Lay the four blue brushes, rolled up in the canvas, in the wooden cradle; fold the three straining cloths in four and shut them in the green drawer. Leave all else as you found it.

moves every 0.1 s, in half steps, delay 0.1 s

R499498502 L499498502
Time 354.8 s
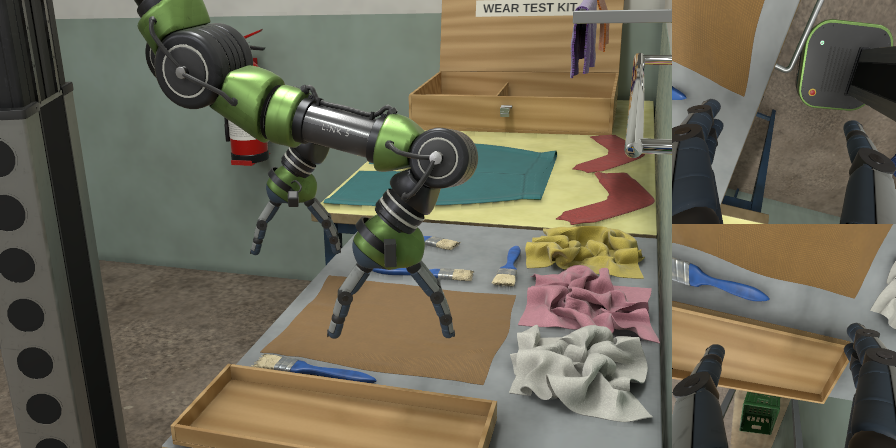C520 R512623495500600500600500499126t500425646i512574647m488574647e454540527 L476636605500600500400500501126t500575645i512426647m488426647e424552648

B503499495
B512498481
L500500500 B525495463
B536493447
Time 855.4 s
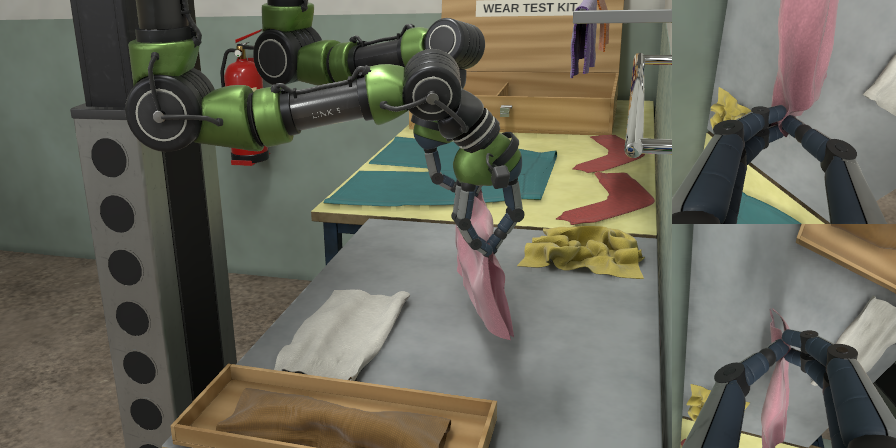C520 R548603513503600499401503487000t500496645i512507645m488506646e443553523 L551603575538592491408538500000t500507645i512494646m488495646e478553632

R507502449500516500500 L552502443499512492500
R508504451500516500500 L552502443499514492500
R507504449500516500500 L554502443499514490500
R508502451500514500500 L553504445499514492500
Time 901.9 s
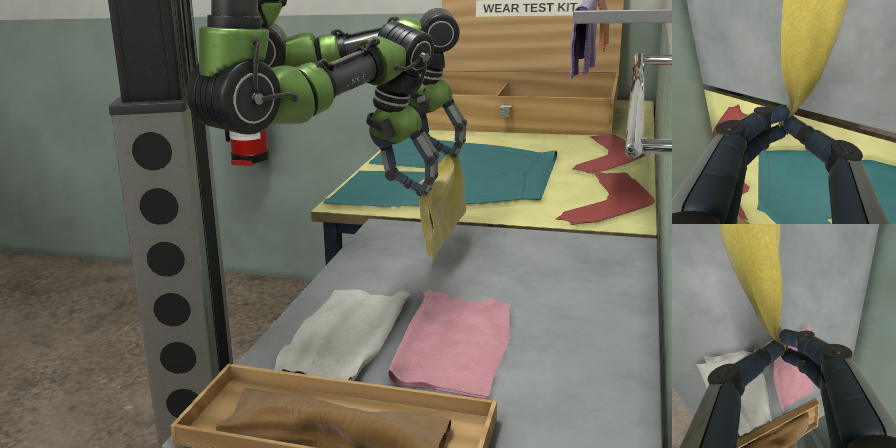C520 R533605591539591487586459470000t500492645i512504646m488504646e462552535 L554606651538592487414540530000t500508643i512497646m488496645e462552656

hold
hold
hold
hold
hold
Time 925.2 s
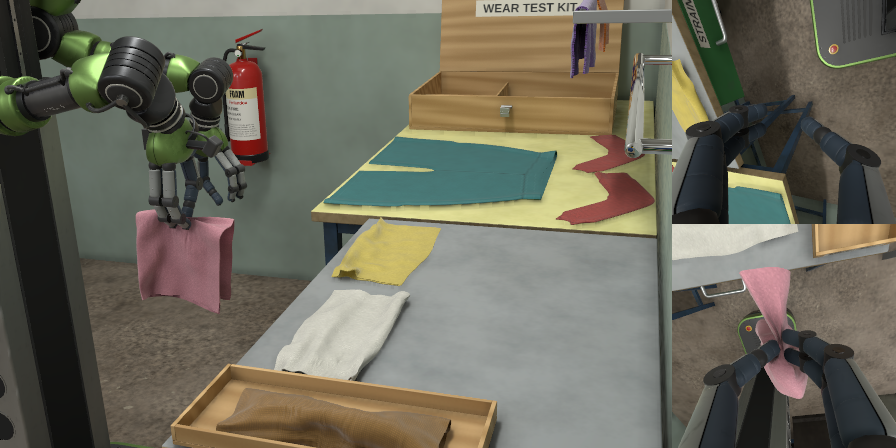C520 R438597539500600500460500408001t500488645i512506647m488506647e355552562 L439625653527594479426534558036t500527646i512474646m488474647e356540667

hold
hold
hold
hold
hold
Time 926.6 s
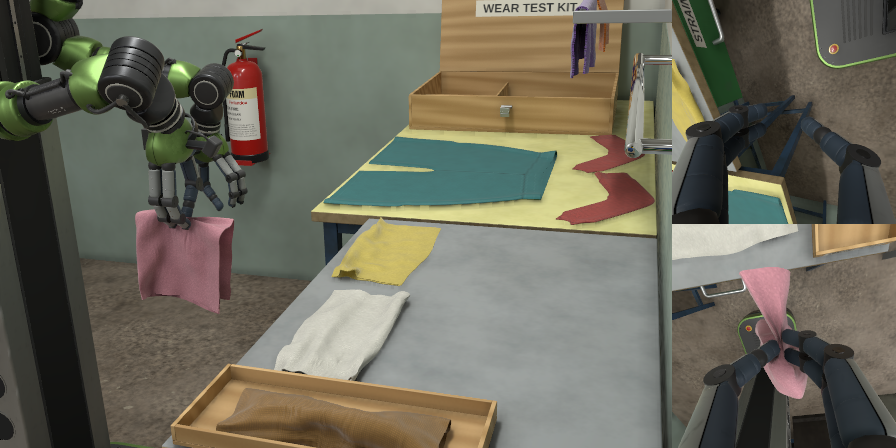C520 R438597539500600500460500408001t500488645i512506647m488506647e355555561 L439628653527594479426534558036t500527646i512474646m488474647e356543667

Re513552494 L500550500e500550500
Re514556493 L500552500e500554500
R500500500e514556493 L500552500e500554500
Re514554493 L500548500e500550500
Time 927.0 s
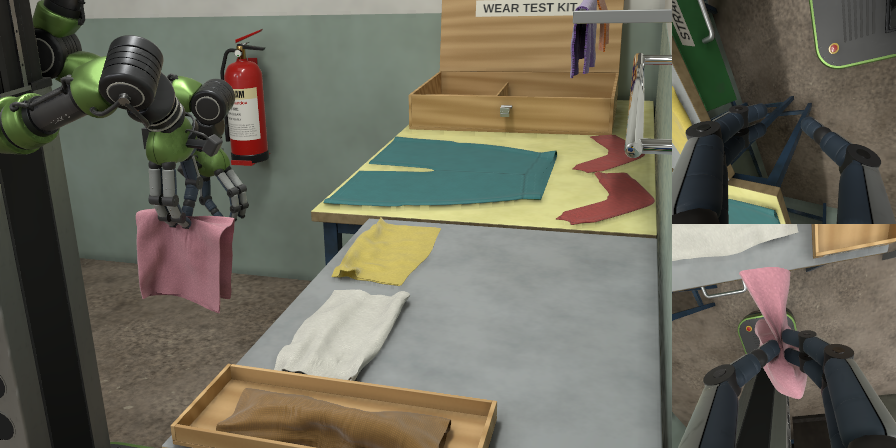C520 R438597539500600500460500408001t500488645i512506647m488506647e357563561 L439636653527594479426534558036t500527646i512474646m488474647e356550667

Re514548493 L498544501e500544500
R498500501e513540494 L498536501e500538500
Re509530495 L498528501e500528500
hold
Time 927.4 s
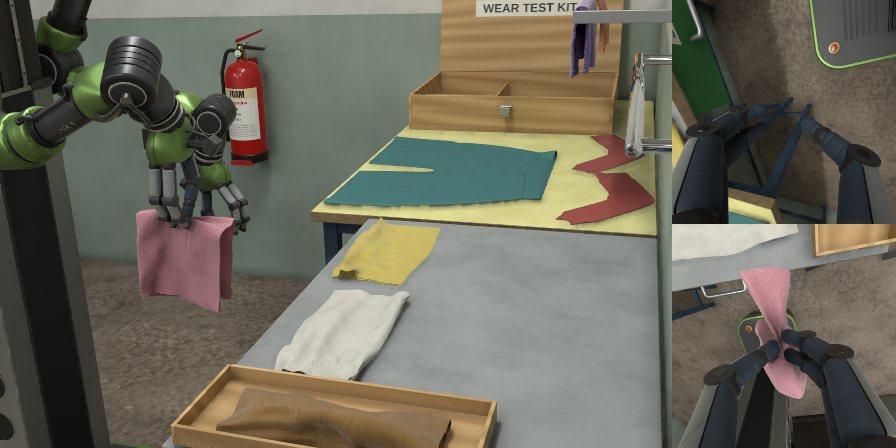C520 R438597539500600500460500408001t500488645i512506647m488506647e359570560 L439643653527594479426534558036t500527646i512474646m488474647e356558667

hold
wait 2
L500502500
Lt500503500i500497500m500498500
L501506485499498496500t500511500i500489500m500489500
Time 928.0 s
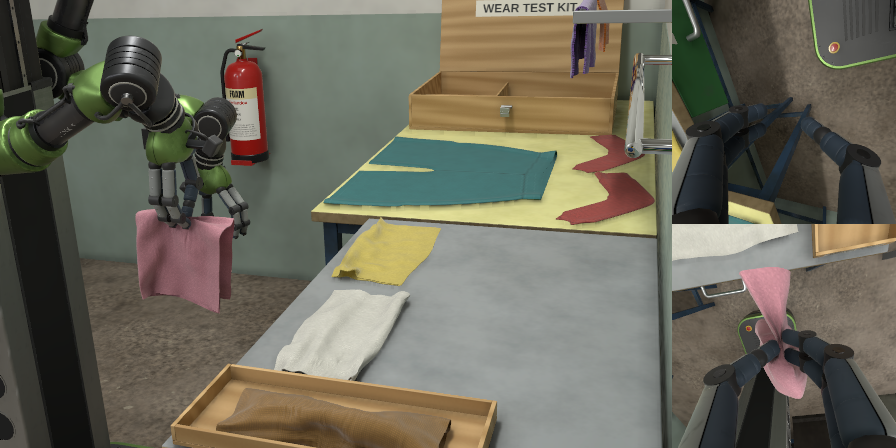C520 R438597539500600500460500408001t500488645i512506647m488506647e360573559 L439645653527594479426534558036t500527646i512474646m488474647e356560667

L505510466495496493500t500511500i500488500m500489500
L508516438494492487500m500491500
L513520415490488482500i500496500
L514524400489486481500
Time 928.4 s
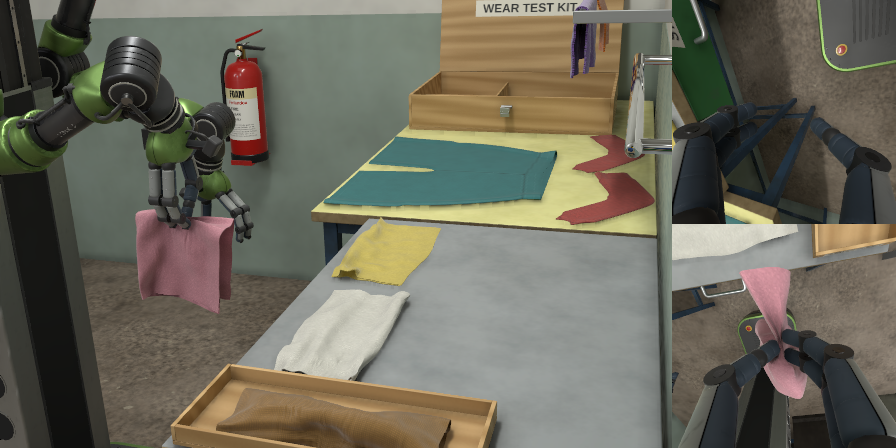C520 R438597539500600500460500408001t500488645i512506647m488506647e360573559 L440646647531592478426538556058t500538646i512463646m488463647e357560672

L515528391486484479500t500501500
L516528388486484479500
R500500500 L516528387486484479500
L514528387486486479500
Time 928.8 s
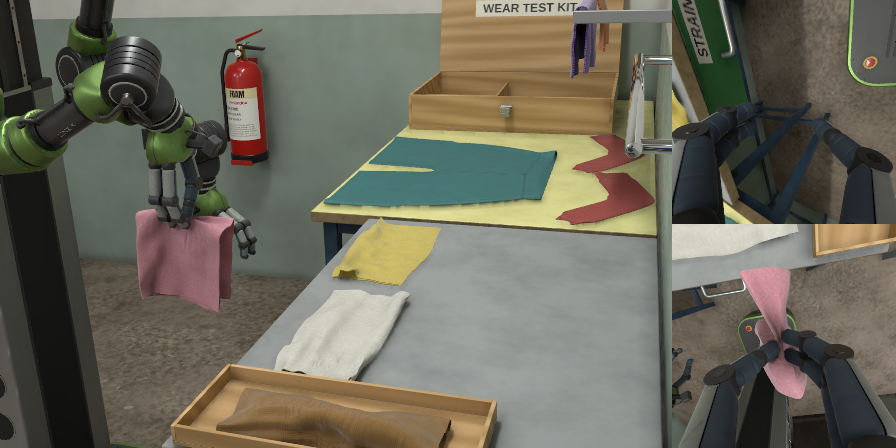C520 R438597539500600500460500408001t500488645i512506647m488506647e360573559 L443651631544587476427550547059t500539646i512462646m488462647e368562686

L513528385486486477500
L513528385486486477500
L516528387486484477500
L516528387486484479500
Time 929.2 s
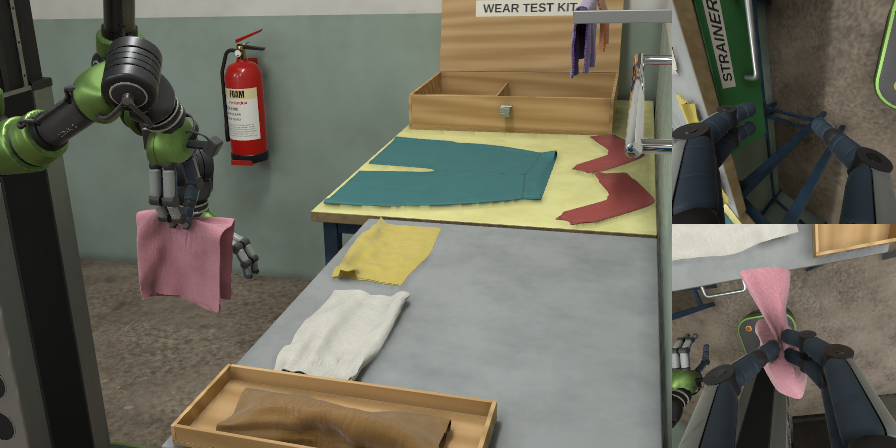C520 R439597539500600500460500408001t500488645i512506647m488506647e360573559 L446655613556579474431562537059t500539646i512462646m488462647e384566689

L516528387486486479500
L512526394487486481500
L511522403488488483500
L509518423491490486500
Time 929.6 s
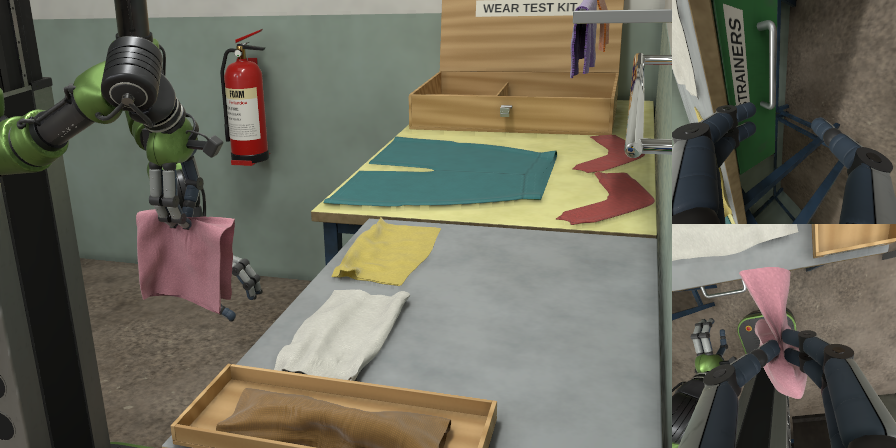C520 R439597539500600500460500408001t500488645i512506647m488506647e360573559 L449660595567570475436572527059t500539646i512462646m488462647e395571679

L507514440492492488500
L504508463
L502504480
hold
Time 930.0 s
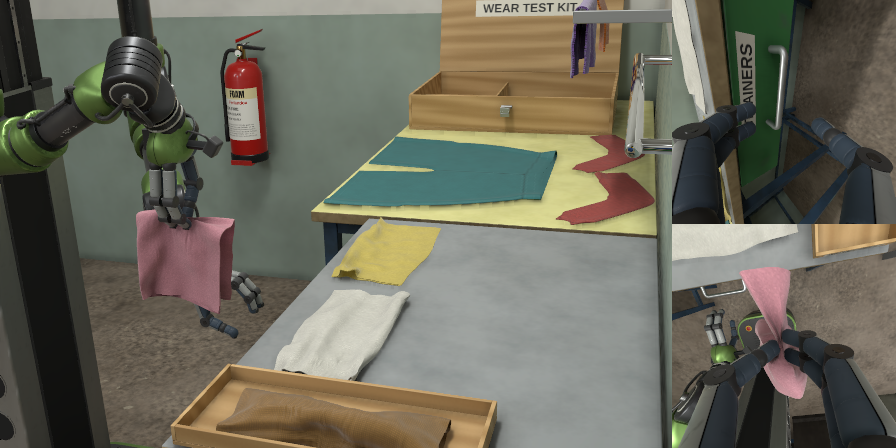C520 R439597539500600500460500408001t500488645i512506647m488506647e360573559 L451662586572564475439577521059t500539646i512462646m488462647e400572670

hold
hold
L502502499t500493500i500507500m500507500
L508506497t500488500i500512500m500512500
L515512495499500498500t500488500i500512500m500512500
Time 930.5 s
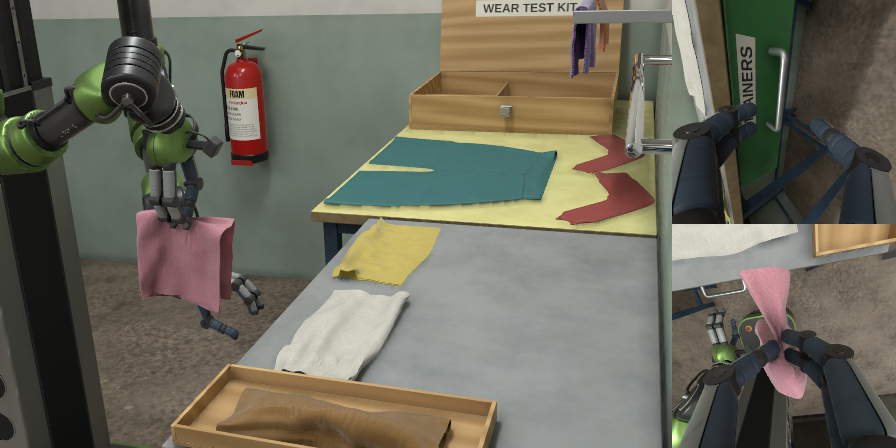C520 R439597539500600500460500408001t500488645i512506647m488506647e360573559 L451662585572564475439577521053t500536646i512465647m488465647e400572669

L521514495t500489500i500511500m500511500
L523518494t500494498i500504499m500505499
L525518493499500498500t500497500i500502500m500503500
L525518491t500495499i500503499m500503499
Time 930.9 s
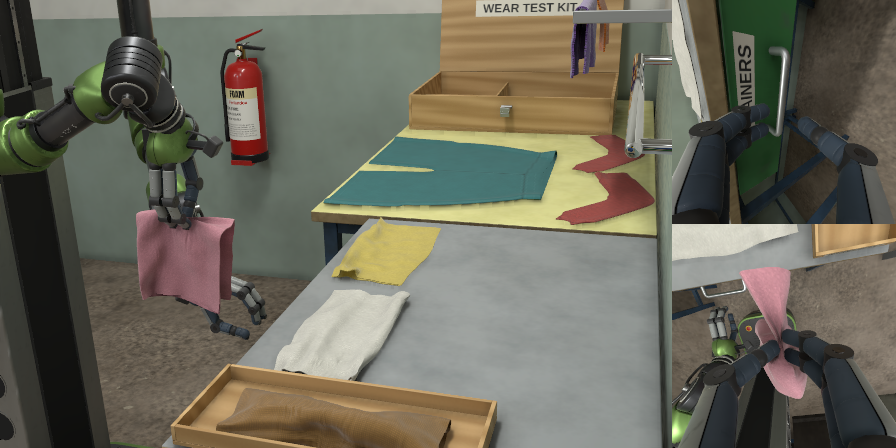C520 R439597539500600500460500408001t500488645i512506647m488506647e360573559 L454665584573564475440577521029t500523645i512477646m488477646e401573666

L525518491499500498500t500489497i500509498m500508498
L525518491499500498500t500499500i500501500m500501500
L525518491499500496500t500495498i500504499m500505499
L525518491t500506502i500497501m500498501
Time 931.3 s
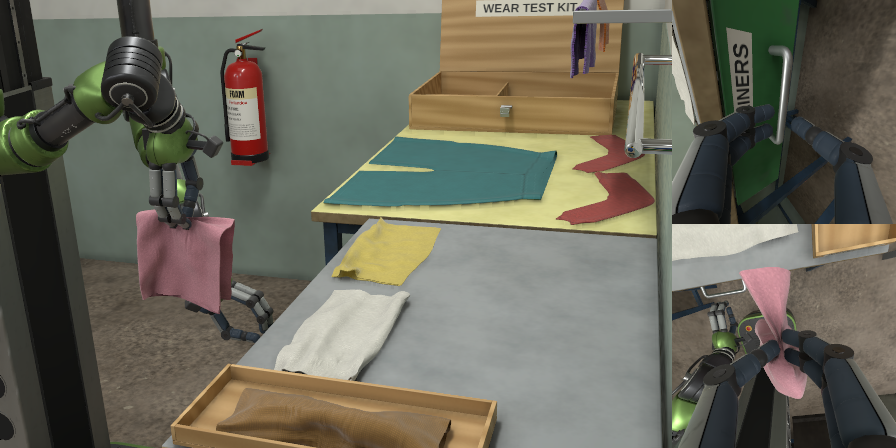C520 R439597539500600500460500408001t500488645i512506647m488506647e360573559 L458668583573563474441578521019t500518644i512481645m488481645e402573662

L525518493i500498501m500498501
L525518491t500505502
L523520494
L525520491
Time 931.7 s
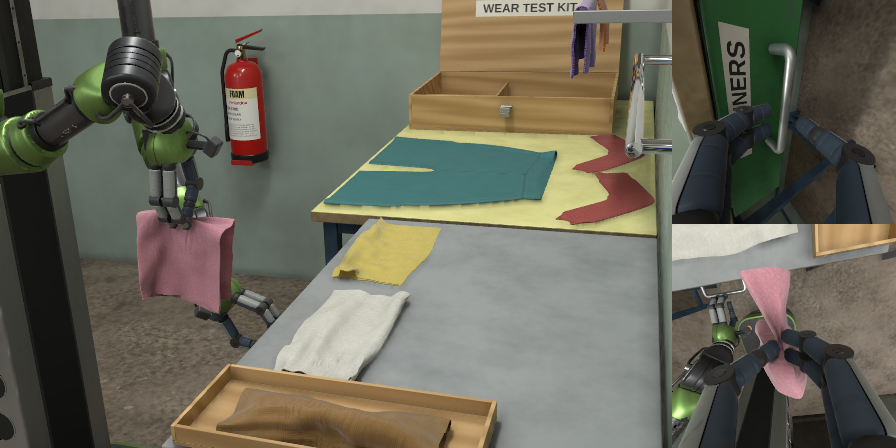C520 R439597539500600500460500408001t500488645i512506647m488506647e360573559 L463671581574562474442579520025t500522645i512479646m488480646e404573658

L523520492
L523518492
L519516493
L515512495
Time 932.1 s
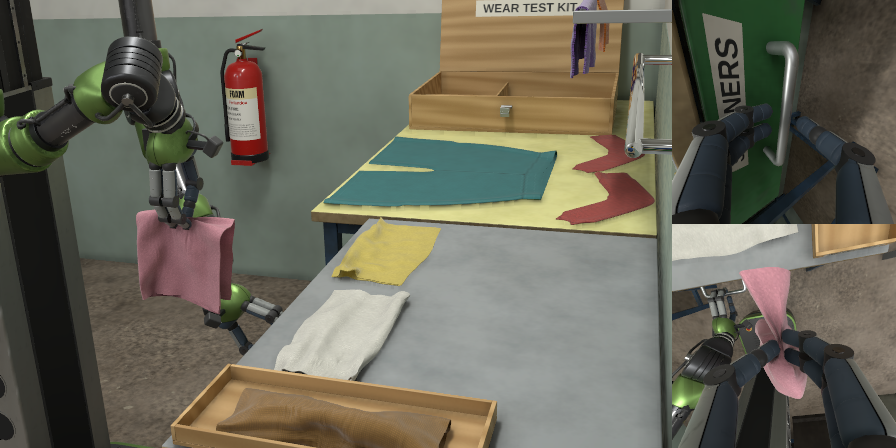C520 R439597539500600500460500408001t500488645i512506647m488506647e360573559 L467674580574562474442579520025t500522646i512479646m488479646e406573653

L511508496
hold
hold
L500500500
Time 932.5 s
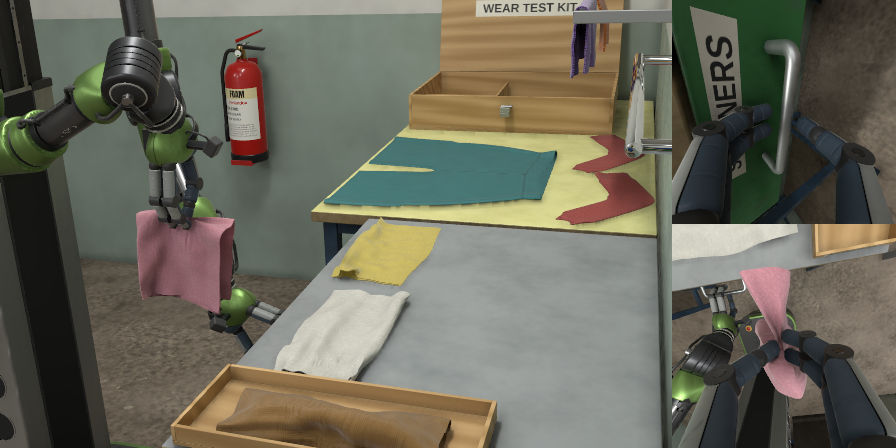C520 R439597539500600500460500408001t500488645i512506647m488506647e360573559 L468675579574562474442579520025t500522646i512479646m488479646e408572650

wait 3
Lt500495500i500504500m500505500
hold
Lt500495500i500504500
Lt500495500i500504500m500505500
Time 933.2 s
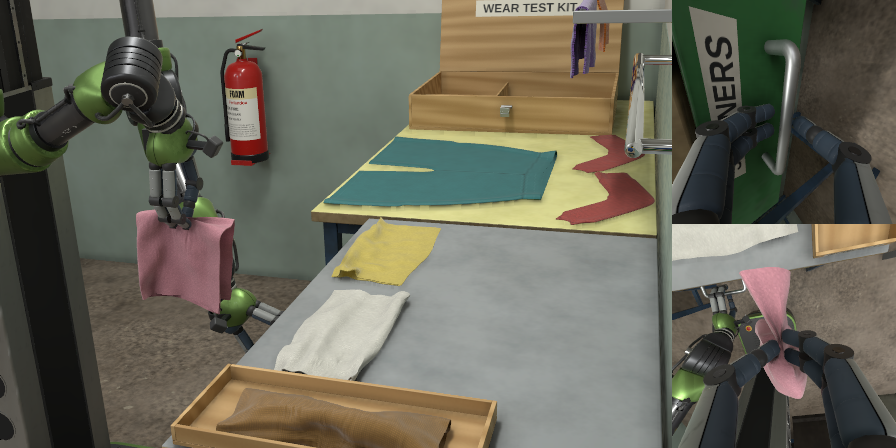C520 R439597539500600500460500408001t500488645i512506647m488506647e360573559 L469676579574562474442579520018t500518646i512482646m488483646e408572649

Lt500495500i500504500m500505500
Lt500495500i500504500m500505500
Lt500495500i500504500m500505500
Lt500497500i500504500m500505500
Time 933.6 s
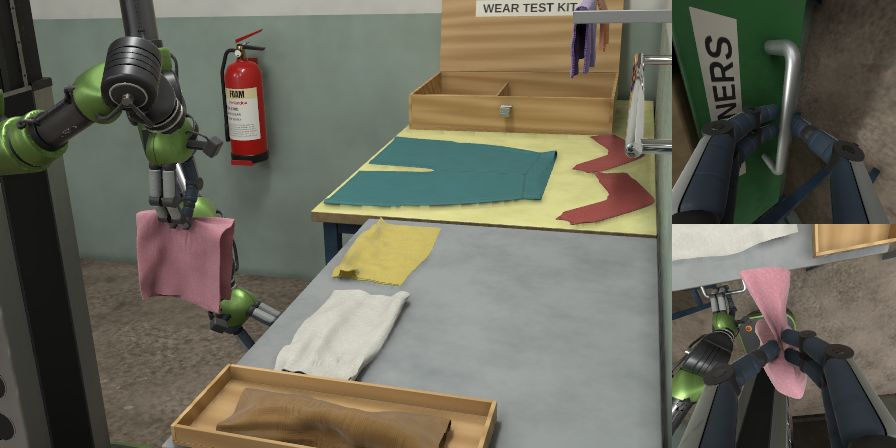C520 R439597539500600500460500408001t500488645i512506647m488506647e360573559 L469676579574562474442579520008t500513646i512487646m488488647e408572649

Lt500500499i500504500m500505500
Li500504500m500502500
Li500504500m500500499
Li500505500
Li500501500m500502500
Lt500491496i500505497m500508497
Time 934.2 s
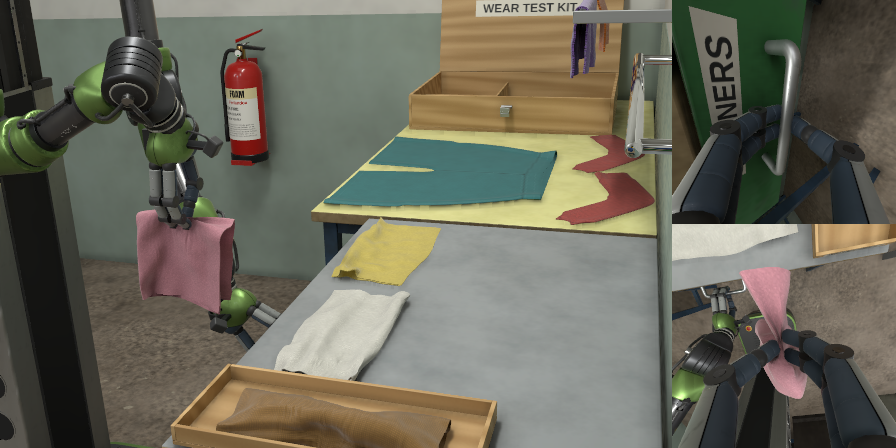C520 R439597539500600500460500408001t500488645i512506647m488506647e360573559 L469676579574562474442579520004t500513645i512492647m488491646e408572649

Lt500483492i500511494m500514494
Lt500479489i500516492m500517492
Lt500481490
hold
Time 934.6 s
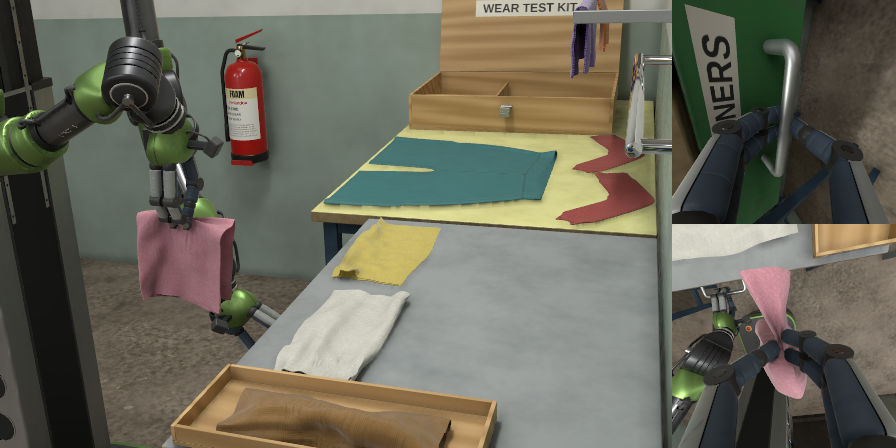C520 R439597539500600500460500408001t500488645i512506647m488506647e360573559 L469676579574562474441579520000t500509644i512495645m488495646e408572649

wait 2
L491494503i500512494
L485494505
L482494508
L478494510
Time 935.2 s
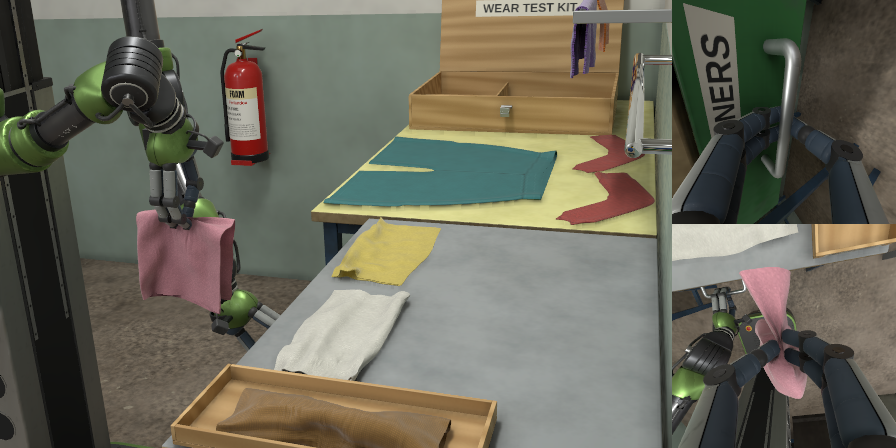C520 R439597539500600500460500408001t500488645i512506647m488506647e359573559 L469676579574562474442579520000t500509643i512496645m488496645e408572649

L474494511
L474494511
L474494511
L474494511
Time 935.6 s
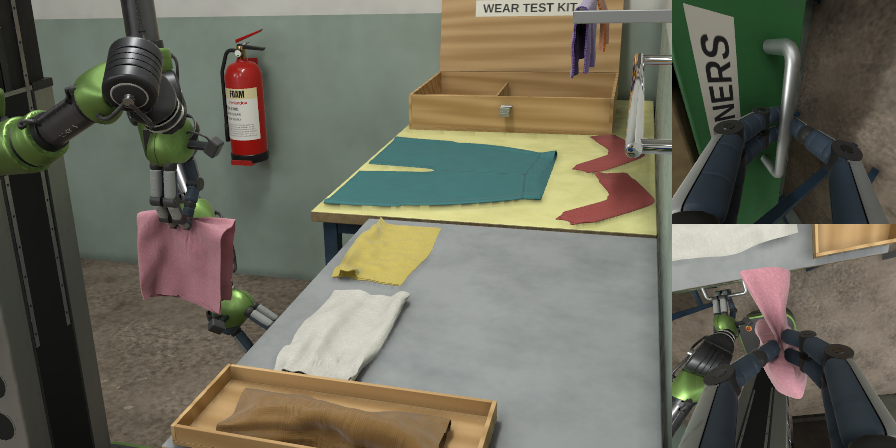C520 R439597539500600500460500408001t500488645i512506647m488506647e359572559 L467676580574562474442579520000t500508643i512496645m488496646e407572650

L474494511
L474494511
L474494511
L474494511
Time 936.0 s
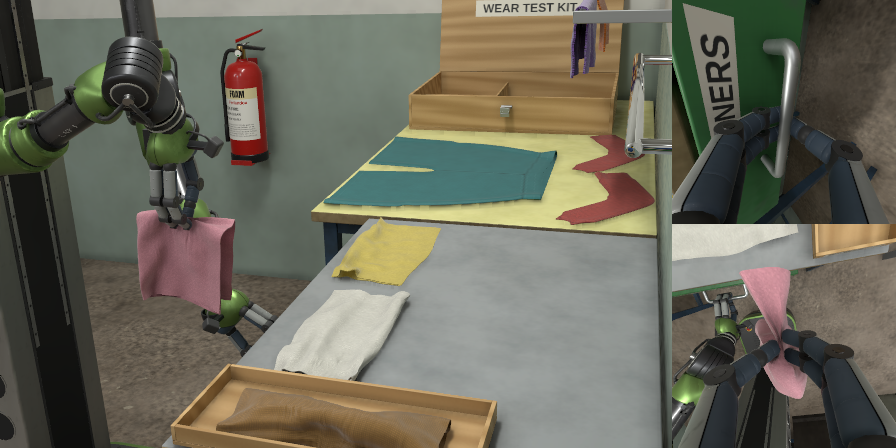C520 R439597539500600500460500408001t500488645i512506647m488506647e359572559 L465676580574562474442579520000t500508643i512496645m488496646e406572652

L474494511
L474494509
L474494509
L474494511
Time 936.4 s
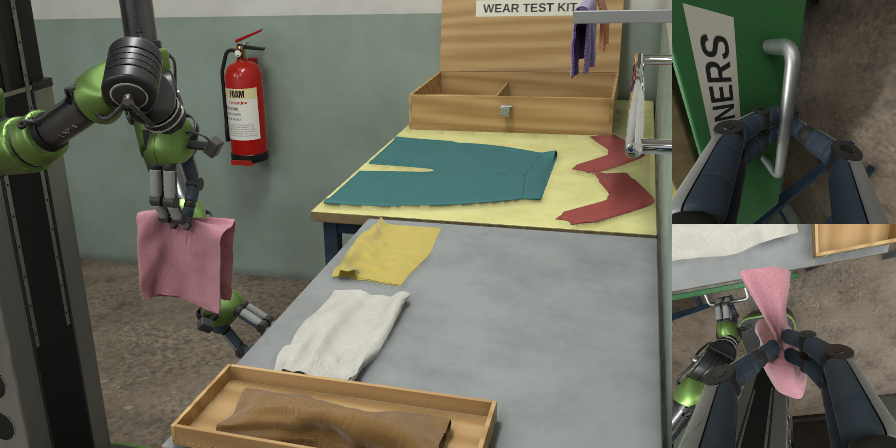C520 R439597539500600500460500408001t500488645i512506647m488506647e359572559 L462676581574562474442579520000t500508643i512496645m488496646e405573653

L474494511499502498500
L474494511
L474494509t500484492i500513493
L474494509
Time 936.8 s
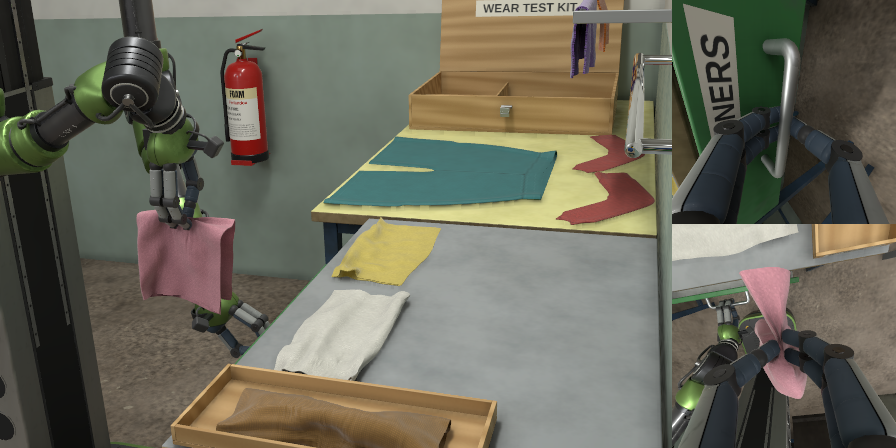C520 R439597539500600500460500408001t500488645i512506647m488506647e359572559 L460676582574561474442579520000t500508643i512496645m488496646e404573655

hold
hold
L487494505
hold
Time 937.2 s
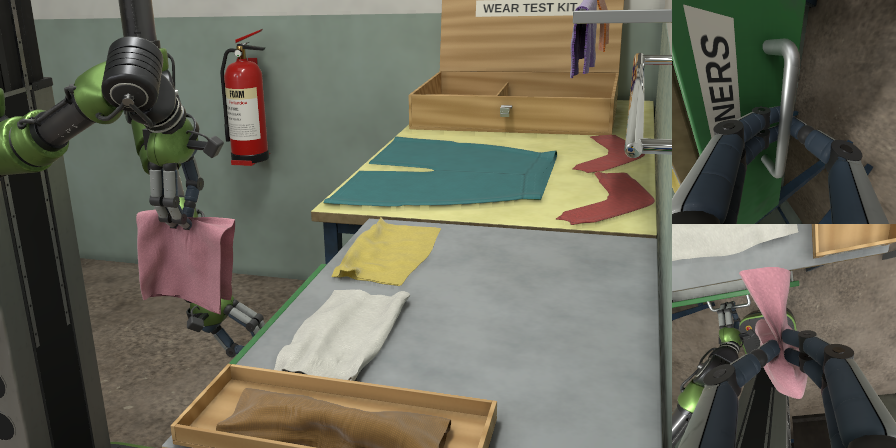C520 R439597539500600500460500408001t500488645i512506647m488506647e359572559 L458676583575561473442579520000t500508643i512496645m488496646e404573656

hold
hold
hold
hold
hold
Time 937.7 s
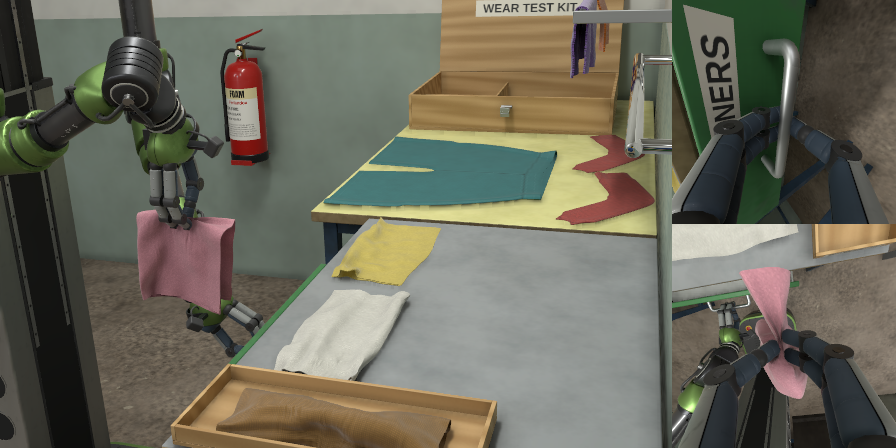C520 R439597539500600500460500408001t500488645i512506647m488506647e359572559 L458676583575561473442579520000t500508643i512496645m488496646e404573657

hold
L481494507
L474494509
L463494515
L455494516i500514492m500514493
L449494518
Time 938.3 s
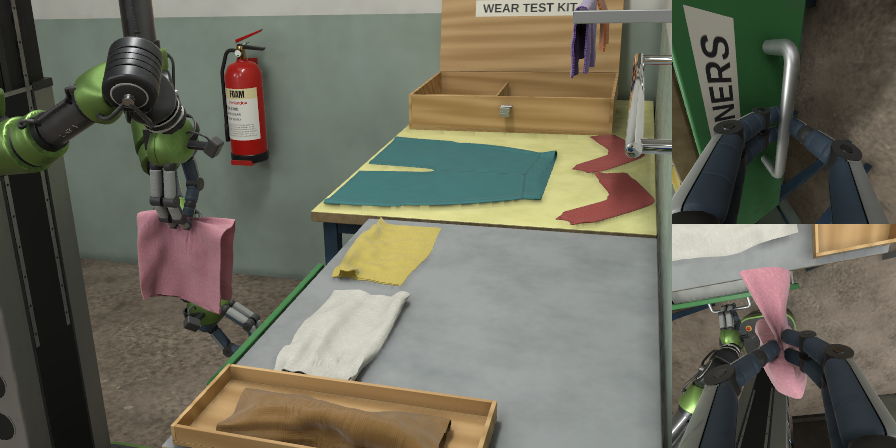C520 R439597539500600500460500408001t500488645i512506647m488506647e359572559 L456676584575561473442579520000t500508643i512496645m488496646e403573658

L447494518
L447494518
L447494518
L445494519
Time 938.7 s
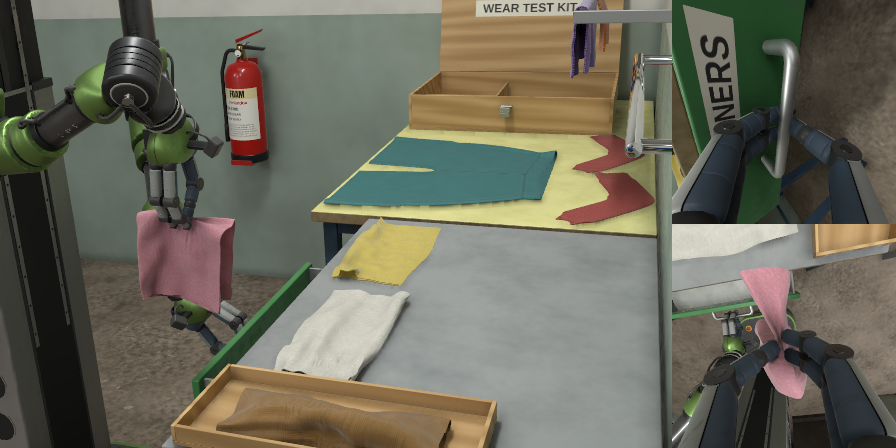C520 R439597539500600500460500408001t500488645i512506647m488506647e359572559 L450676586575561474442579520000t500508643i512496645m488496646e402573661

L445494519500500500500
L445494519
L447494518
L447494518
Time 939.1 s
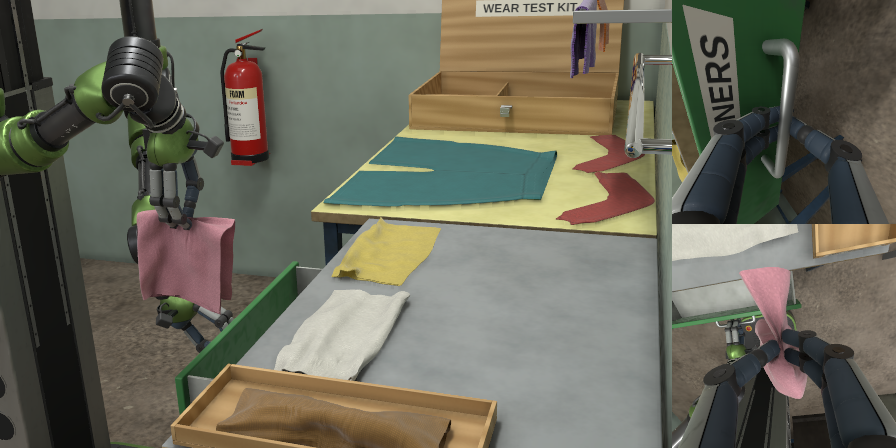C520 R439597539500600500460500408001t500488645i512506647m488506647e359573559 L443676588575561474442579520000t500508643i512495645m488496646e402573665

L447494518
L446494516
L446494516
L450492515
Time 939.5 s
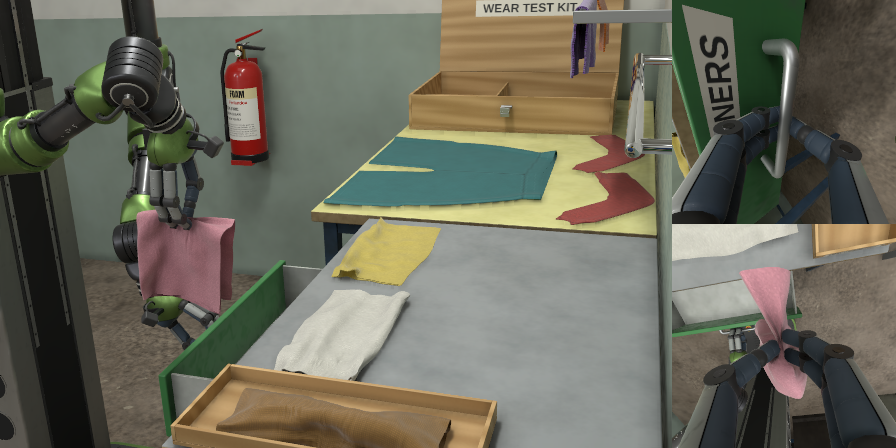C520 R439597539500600500460500408001t500488645i512506647m488506647e359573559 L436676591575561474442579520000t500508643i512495645m488496646e403573668

L455492516
L462492511t500486493i500515492
L467494509
hold
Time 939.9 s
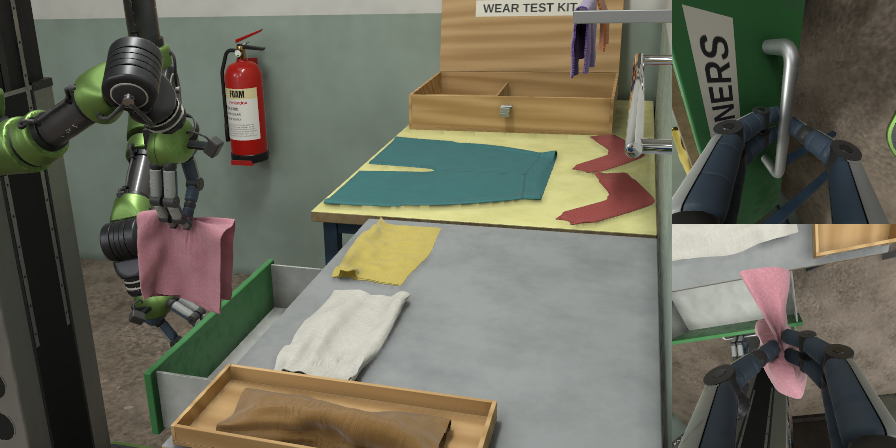C520 R439597539500600500460500408001t500488645i512506647m488506647e359573559 L430676593575561474442579521000t500508643i512496645m488496646e403572669

hold
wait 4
L490492501
L486492503
L480494505
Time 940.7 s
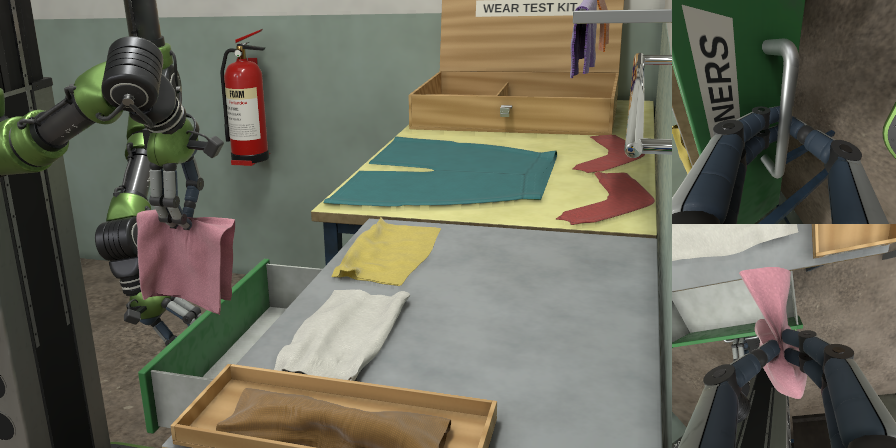C520 R439597539500600500460500408001t500488645i512506647m488506647e359573559 L428676594575561474442579521000t500508643i512496645m488496646e404572670

L477494506
L475494507
L475494507
L475494507
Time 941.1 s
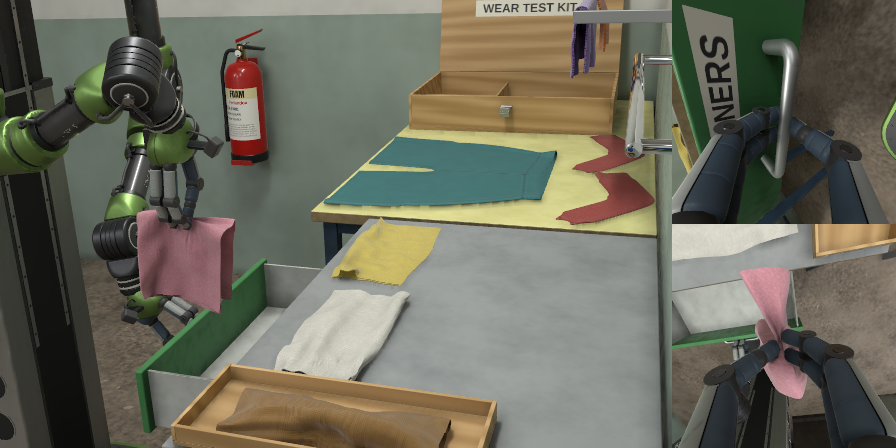C520 R439597539500600500460500408001t500488645i512506647m488506647e359573559 L427676594575561474442579521000t500508643i512496645m488496646e404572670

L477494506
L475494507
L477494506
L475494507
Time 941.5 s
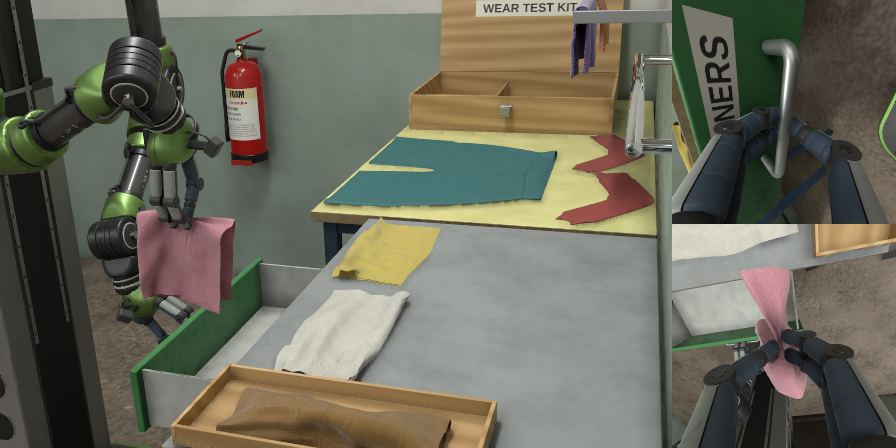C520 R439597539500600500460500408001t500488645i512506647m488506647e359573559 L424676595575561474442579521000t500508643i512496645m488496646e405572670

L475494507
L475492507
L475492507
L475494507
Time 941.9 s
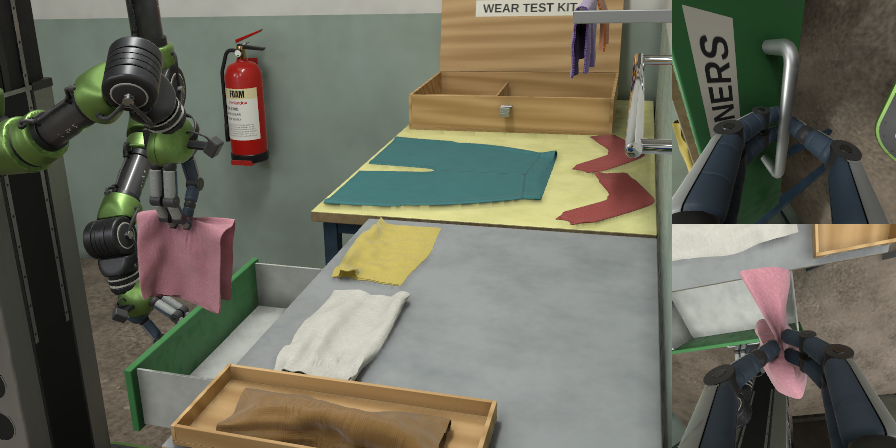C520 R439597539500600500460500408001t500488645i512506647m488506647e359573559 L422676596575561474442579521000t500508643i512496645m488496646e405572670

L475494507
L475494507
L475494507
L475494507
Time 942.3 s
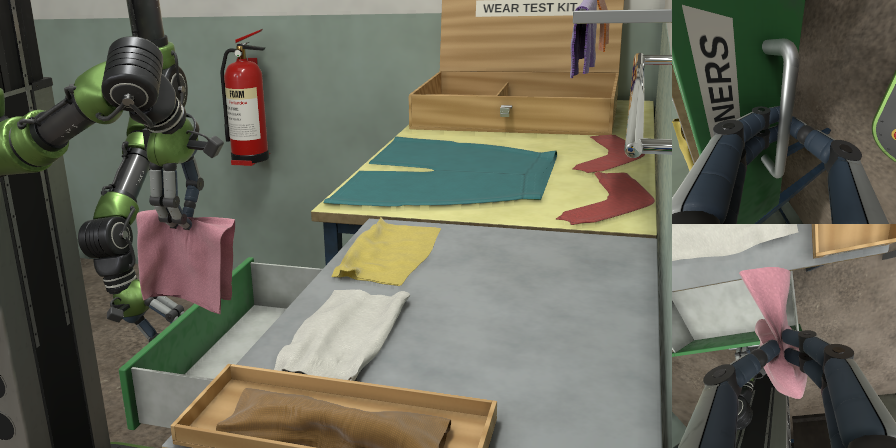C520 R439597539500600500460500408001t500488645i512506647m488506647e359573559 L420676597575561474442579521000t500508643i512496645m488496646e406572671

L475494507
L475492507
L474494505
L474494505
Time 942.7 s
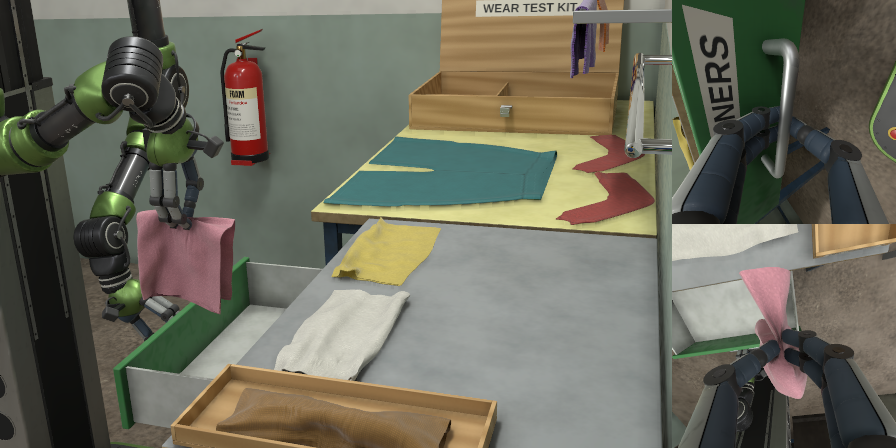C520 R439597539500600500460500408001t500488645i512506647m488506647e359573559 L417676597575561474442579521000t500508643i512496645m488496646e406572671

L474494505
L474492505
L474492505t500486494i500516491m500515492
L474494505
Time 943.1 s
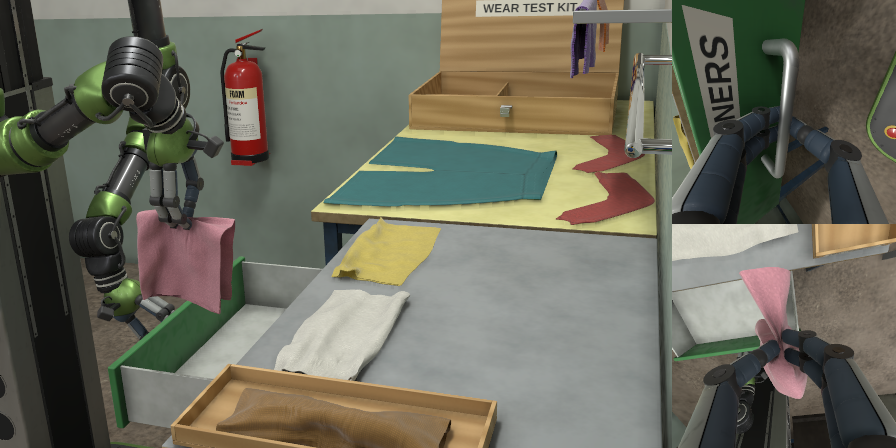C520 R439597539500600500460500408001t500488645i512506647m488506647e359573559 L415676598575561474442579521000t500508643i512496645m488496646e407572670

L474494505
L474494505
L474494505
L474494505
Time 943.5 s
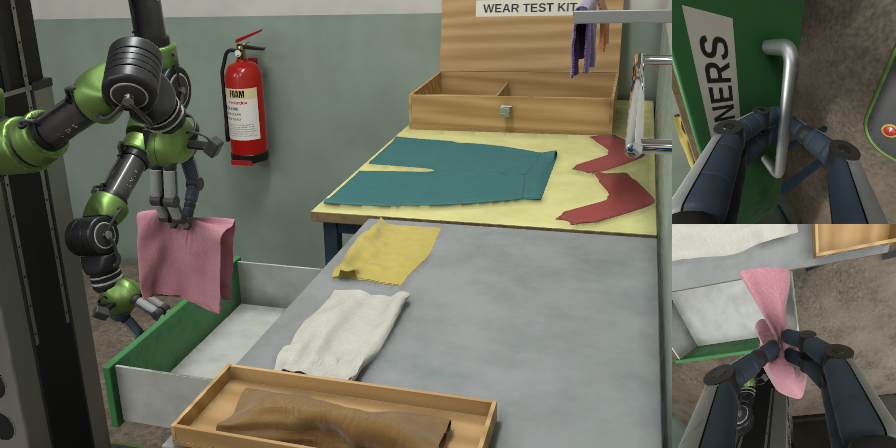C520 R439597539500600500460500408001t500488645i512506647m488506647e359573559 L413676599575561474443579521000t500508644i512496645m488496646e407572670

L474492505
L474492505
L474492505
L474494505
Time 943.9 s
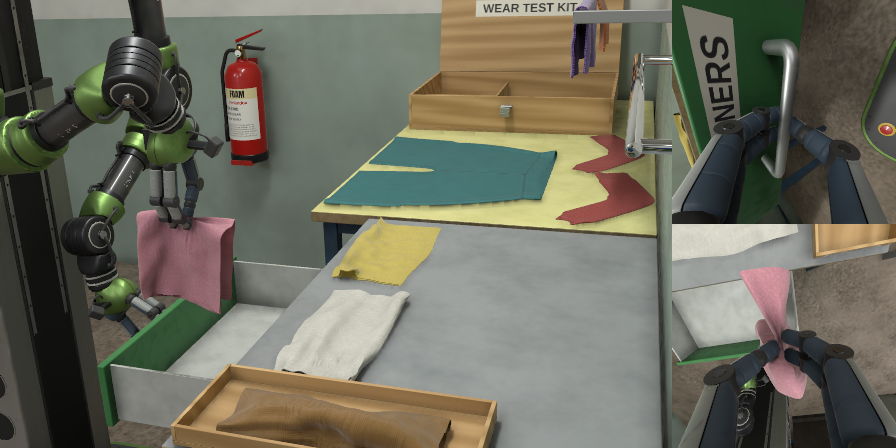C520 R439597539500600500460500408001t500488645i512506647m488506647e359573559 L410676600575561474443579521000t500508644i512496645m488496646e407572670

hold
L482494502
hold
hold
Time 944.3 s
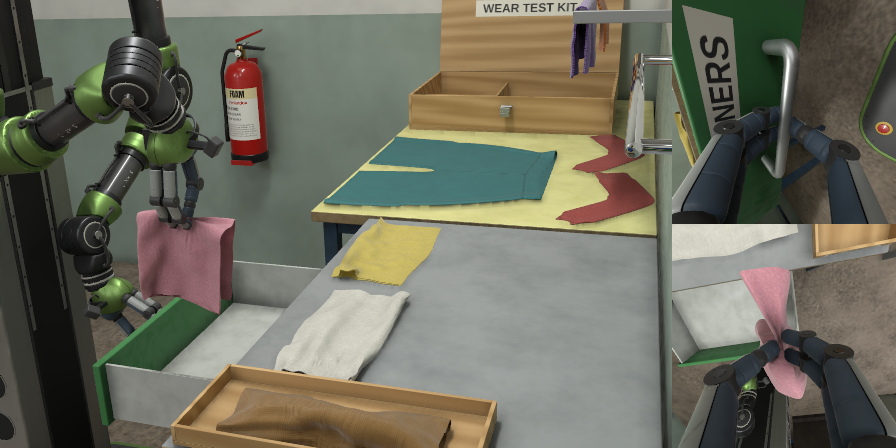C520 R439597539500600500460500408001t500488645i512506647m488506647e359573559 L409676601575561474443579521000t500508644i512496645m488496646e408572669

hold
R499504515502500499500
R502508529504498499500
R507514551506496498500
R510518564507496495500
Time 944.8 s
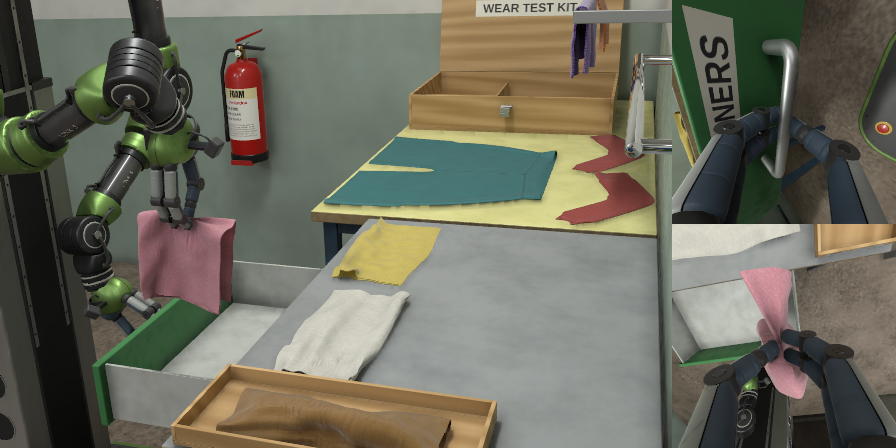C520 R439598541500600501460501408001t500488645i512506647m488506647e359572559 L408676601575561474442579521000t500508644i512496645m488496646e408572669

R511522575509496495500
R512524576509496495500
R512524578509494497500
R512524578511494496500
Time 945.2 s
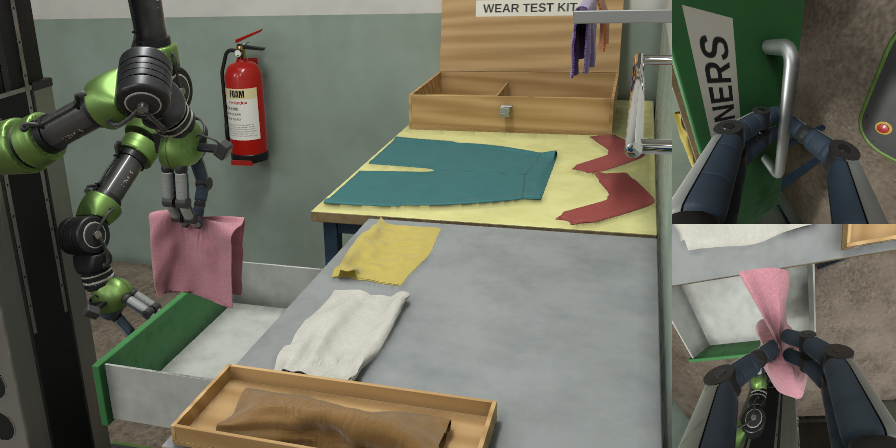C520 R441601551502600505462505407001t500488645i512506647m488506647e355572560 L408676601575561474442579521000t500508644i512496645m488496646e408572669

R512524578511494496500
R512526578511496494500
R512528576511496494500
R512530576511496494500
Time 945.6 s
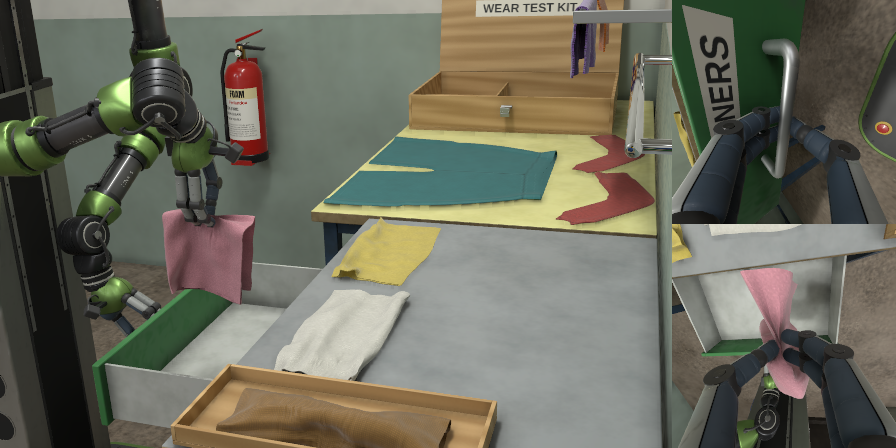C520 R444605564503599510466511407001t500488645i512506647m488506647e353572558 L408676601575561474442579521000t500508644i512496645m488496646e408572669

R513532574513498495500
R515534573513498495500
R515536573513500495500
R517538573513500494500
